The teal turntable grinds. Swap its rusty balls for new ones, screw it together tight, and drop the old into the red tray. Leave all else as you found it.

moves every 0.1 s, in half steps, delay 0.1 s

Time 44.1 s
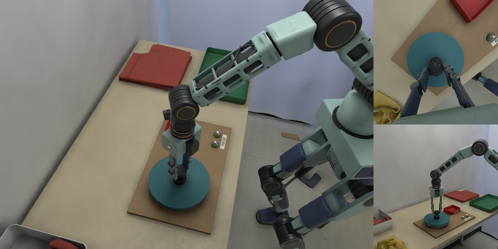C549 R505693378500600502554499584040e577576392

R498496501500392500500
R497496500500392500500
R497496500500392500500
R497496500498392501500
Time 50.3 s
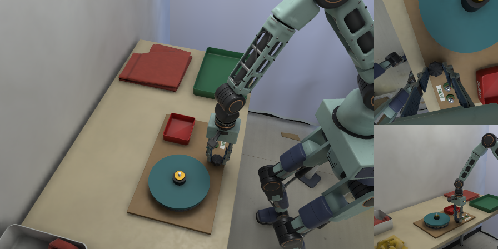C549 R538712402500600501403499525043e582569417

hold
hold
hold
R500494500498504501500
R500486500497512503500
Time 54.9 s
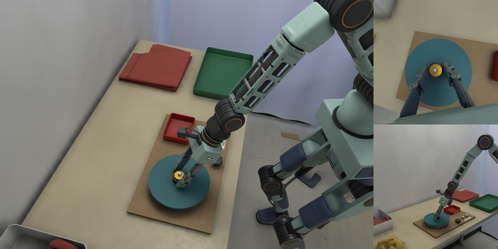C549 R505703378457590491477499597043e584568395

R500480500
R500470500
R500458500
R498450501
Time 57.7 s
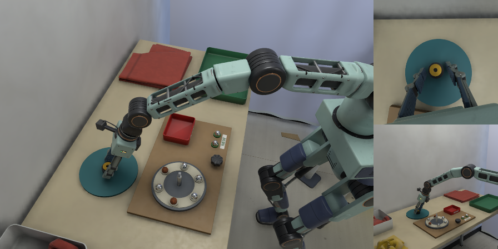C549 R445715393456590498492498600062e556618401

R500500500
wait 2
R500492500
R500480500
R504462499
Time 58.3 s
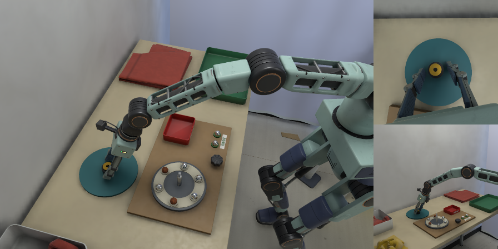C549 R445714393456590498492498600062e556617401

R512448498500500500469
R531438497500498500500
R554440496
R579458494502498499500
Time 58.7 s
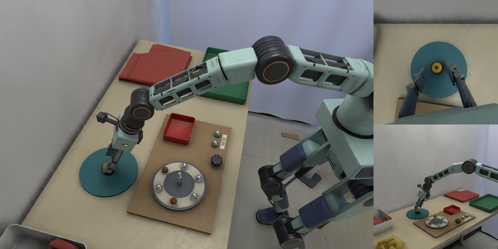C549 R450702393456590498491498600042e561600401

R591482493500498497500
R597498494500496497500
R597504494
R599508493500498497500
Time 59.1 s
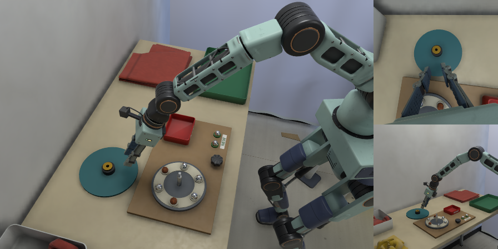C549 R470698392456590497489498599031e571582400

R593510492500498497500
R579512494
R563512497500498497500
R540512498
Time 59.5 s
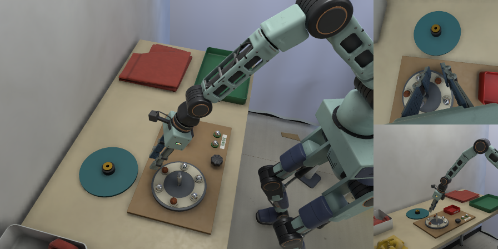C549 R488700390456590496488498599031e578573399

R521512498
hold
R503504500
hold
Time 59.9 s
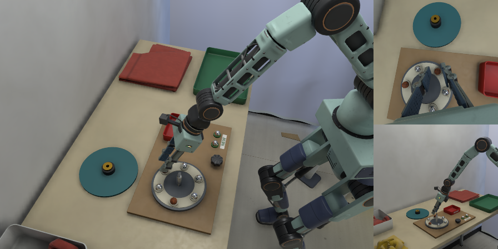C549 R492702390457590496487499599031e579573399

hold
R500506500
R501516502
R501526502
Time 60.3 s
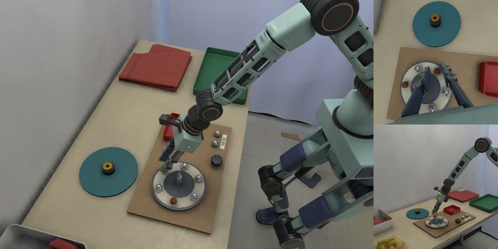C549 R493704390457590496487499599031e578574399

R500530500500498500500
R500526500
R501518502
R500508500
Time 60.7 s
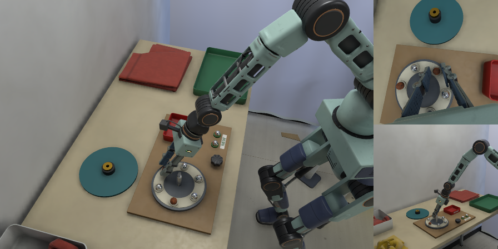C549 R493710390457590495486499599031e575577399

hold
hold
R500500500500500500481
hold
hold
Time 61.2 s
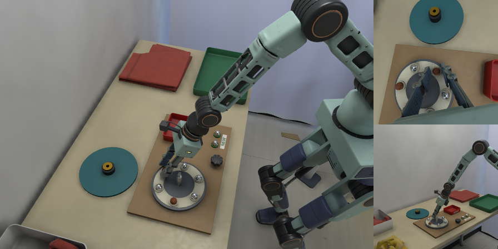C549 R493710390457590495486499599029e575577399

hold
hold
hold
hold
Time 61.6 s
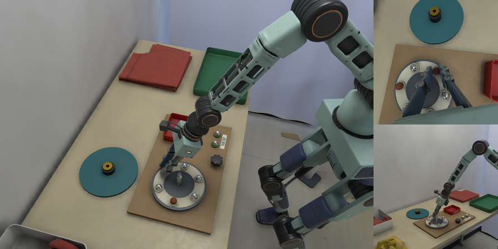C549 R493710390457590495486499599020e575577399

hold
R500490500
R501478502
R509460511500502500500
R519448523500506500500
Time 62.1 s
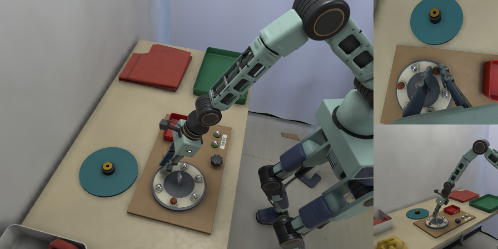C549 R493707390457590495486499599020e578574400

R537454544499510498500
R554468567499514498500
R564484579500518497500
R567494579500518497500
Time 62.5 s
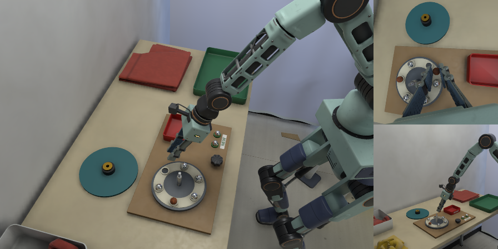C549 R502698401457590498495499600020e586565405

R568500581502518499500
R568502584502518499500
R567510582500518497500
R565522576500516497500
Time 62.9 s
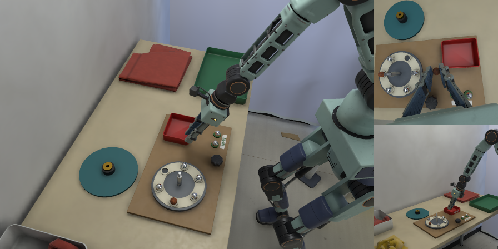C549 R517698419458591504509499600020e593560413

R550540560500514497500
R535556541500510497500
R518554521
R506540508
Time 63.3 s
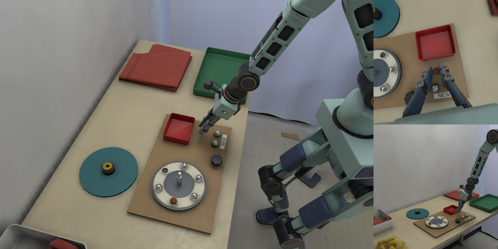C549 R527708431460591507517500598020e588564420

R501528502
R499518498500500500510
R499508498
hold
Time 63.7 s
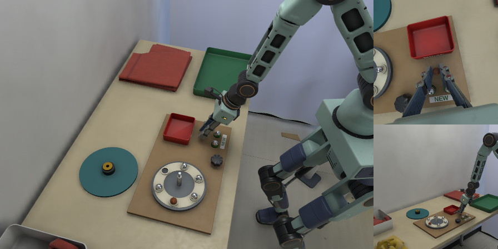C549 R527713431460591507517499599028e585567420

hold
hold
hold
R500490500
R502478499
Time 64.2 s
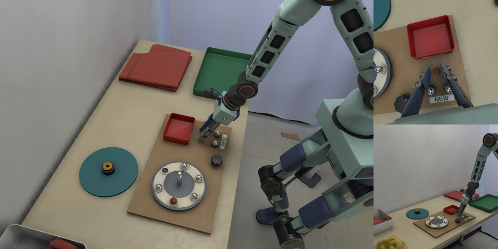C549 R527713431460591507517499599030e585567420

R512464490500498500500
R524458479500496500500
R538472468500494500500
R544494463500492500500
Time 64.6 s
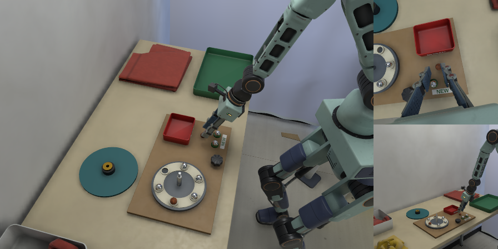C549 R532705427460591506515499599030e593560417

R537506469500494497500
R523504481500496497500
R511502491
hold
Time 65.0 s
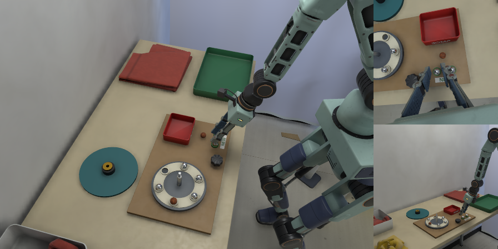C549 R538706422461592505511499599030e594559415

hold
hold
R499508498
R499516498
R500526500
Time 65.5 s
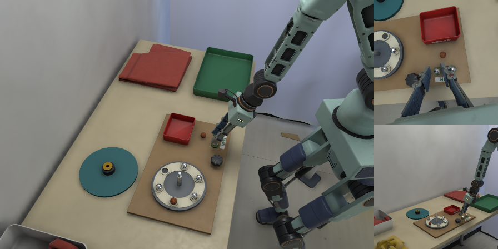C549 R538707422461592505511499599030e592561415

R503530500
R500526500
R500518500
R500510500
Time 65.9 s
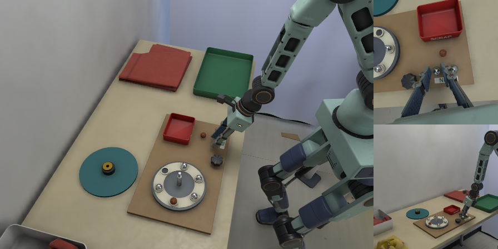C549 R538713422461592505511499599030e587565416

hold
hold
R500500500500500500481
hold
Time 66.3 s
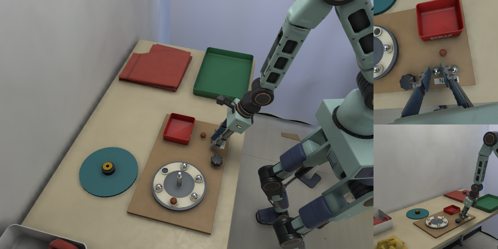C549 R538714422461592505511499599029e587565416

hold
hold
hold
hold
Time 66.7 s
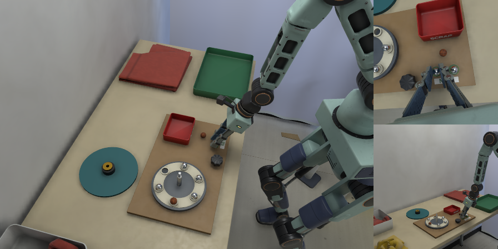C549 R538714422461592505511499599020e587565416

hold
hold
R502490499
R500476500
R493456495
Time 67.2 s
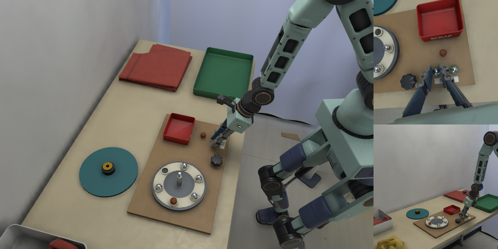C549 R538711422461592505511499599020e589563415

R483440489498496501500
R460440471500492503500
R434452453501490502500
R417474442501488502500
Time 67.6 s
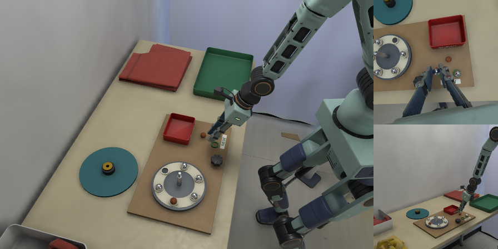C549 R530699416460591503506499600020e597557410

R411490439500486503500
R414498439500486503500
R413500437500486503500
R412502436500486503500
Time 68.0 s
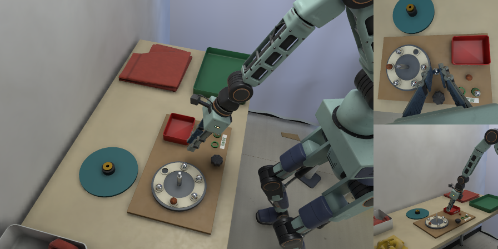C549 R510698402459591500496499600020e589563403

R414508439498488504500
R424524447498488504500
R441540458500490503500
R468544477
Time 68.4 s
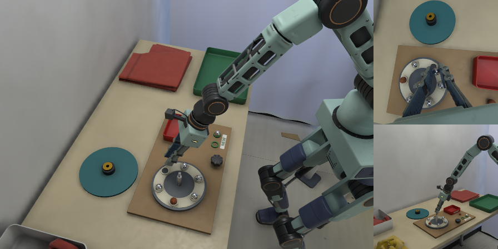C549 R494703391458591496487499599020e579572399

R488538492500498503500
R499528498
R501520502500500500511
hold
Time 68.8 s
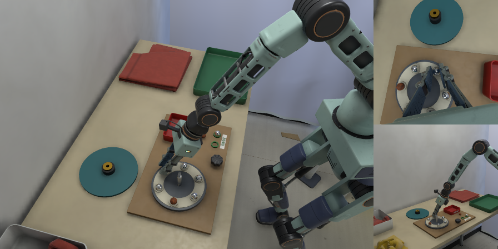C549 R492709389457590495486499599020e575577399

hold
hold
hold
hold
R500492500
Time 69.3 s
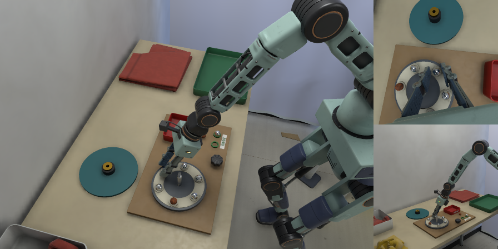C549 R492710390457590496486498599031e575577398

R500480500
R502462499
R502444493500498500500
R506430476500496500500
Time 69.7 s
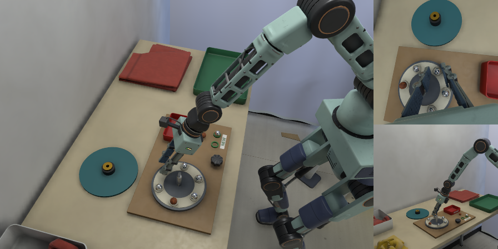C549 R493702389457590495486498599031e579572399

R512428456500492500500
R518448432500486500500
R524476417500482500500
R524508411499484498500
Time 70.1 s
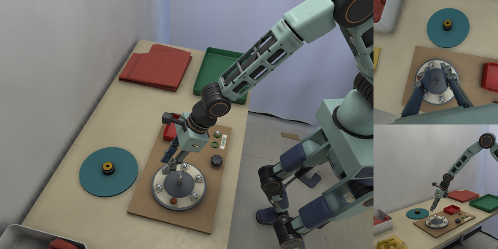C549 R497691376458590491477498597031e586566394

R523528415499484498500
R516544439500488500500
R510550465500492500500
R506540485
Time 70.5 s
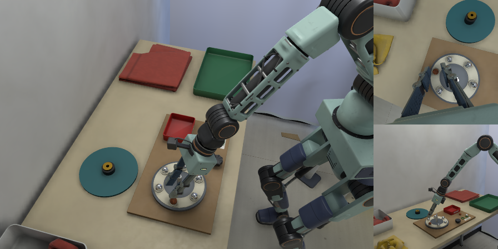C549 R500699362459590488468499595031e584570388

R502524496
R500512500
hold
hold
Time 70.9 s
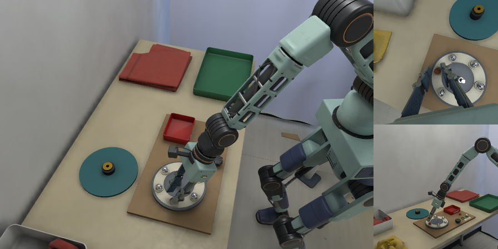C549 R500703361459590487468499595031e582572387

hold
R500506500
R500516500
R500526500
R500530500
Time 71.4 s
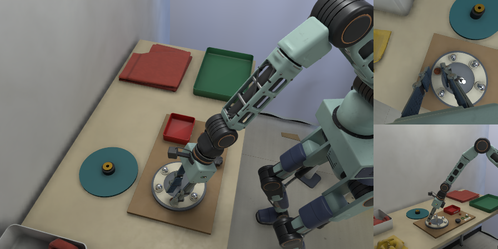C549 R500705361459590487468499595031e580574387

R500526500
R500518500
R500508500
hold
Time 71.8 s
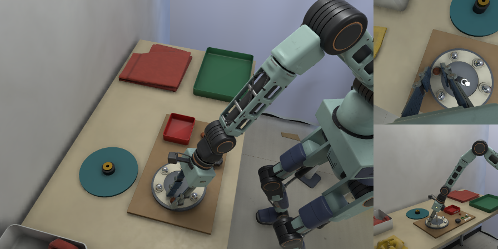C549 R500710361459590487468499595031e578577386

hold
R500500500500500500481
hold
hold
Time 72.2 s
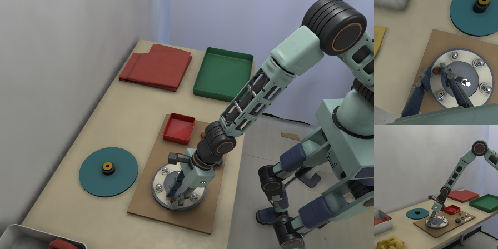C549 R500710361459590487468499595031e578577386

hold
hold
hold
hold
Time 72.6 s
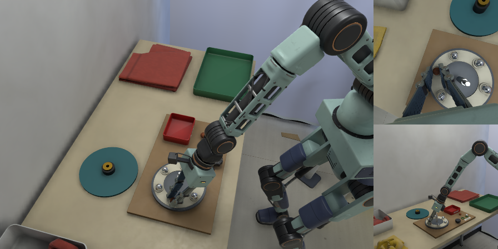C549 R500710361459590487468499595020e578577386

hold
R500492500
R500480500
R500458503
R504440507500502500500
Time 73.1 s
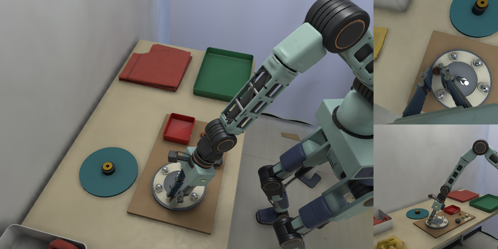C549 R500705361459590487468499595020e581574387

R515428524500506500500
R528426542500508500500
R540444563502512499500
R547468578500516497500
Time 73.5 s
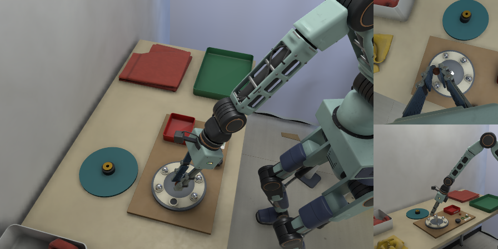C549 R506691370458590490474499596020e592562392

R551488582500518497500
R552498587500518497500
R554500588502520499500
R554500588502520499500
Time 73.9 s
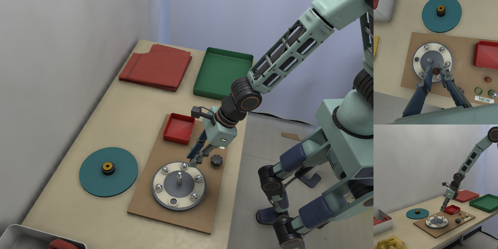C549 R518689389458591495488499599020e599556399

R554500585500518497500
R554502588500518497500
R554508588500518497500
R553518584500518497500
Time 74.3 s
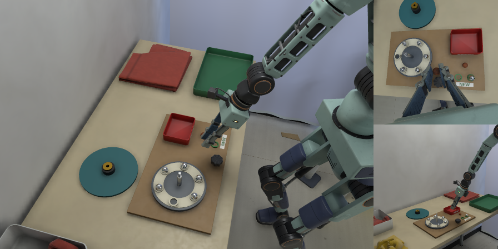C549 R530690408459591501501500600020e605552407

R545542572502516499500
R535564557502512499500
R521576537502508499500
R511574519
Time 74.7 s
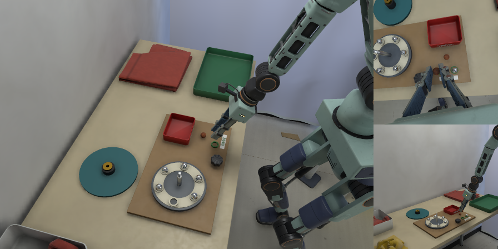C549 R538702421460591504510500599020e597557414

R505560509
R501540502
R500526500
R500516500500500500510
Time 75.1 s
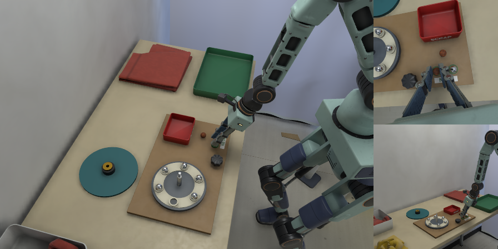C549 R538713422460591505511499599020e588564416

R502508499
hold
hold
hold
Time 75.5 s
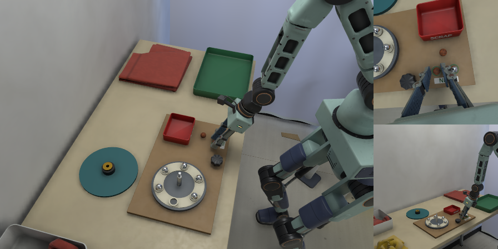C549 R538714422460592505511499599030e587565416

hold
R500490500
R500480503
R503464513500504500500
R506458526500508500500
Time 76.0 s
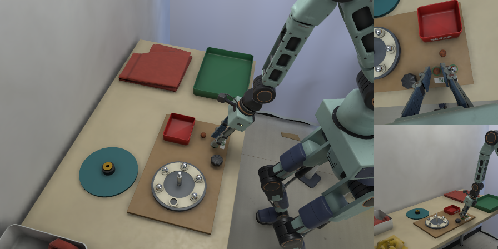C549 R539709423460592505512499599030e591561416

R509472542500512500500
R511494553500514500500
R511504543500512500500
R506504526500508500500
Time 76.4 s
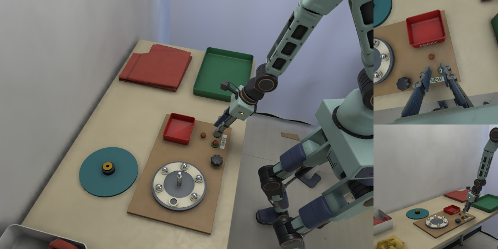C549 R541706432461592509521500598030e595559420

R503502510
hold
hold
hold
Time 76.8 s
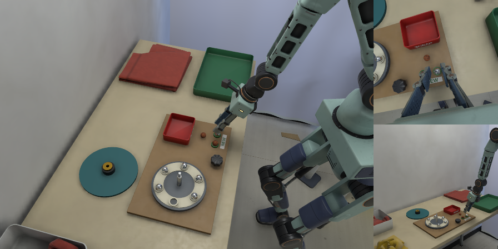C549 R541706434461591509522500597030e595559421

R500508500
R500516500
R500526500
R500530500
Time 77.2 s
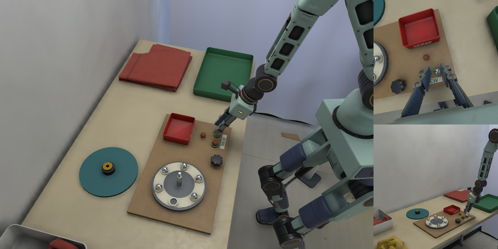C549 R541709434461592509522500597030e592561421

R500526500
R500518500
R500510500
hold
